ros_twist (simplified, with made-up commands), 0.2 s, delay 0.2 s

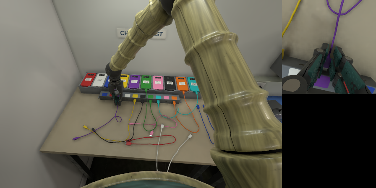R 743 13 840, -8 2 -100, 27 96 -1, 14. Base. Camera 130 -16 1495, 70 -14 -70, -19 -98 0

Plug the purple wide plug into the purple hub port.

twist: {linear: {x: 0.025, y: -0.010, z: -0.002}, angular: {x: 0.00, y: 0.00, z: 0.00}}
gripper: {position: 0.000}
cmd_vel: {linear: {x: 0.000, y: 0.000}, angular: {z: 0.00}}
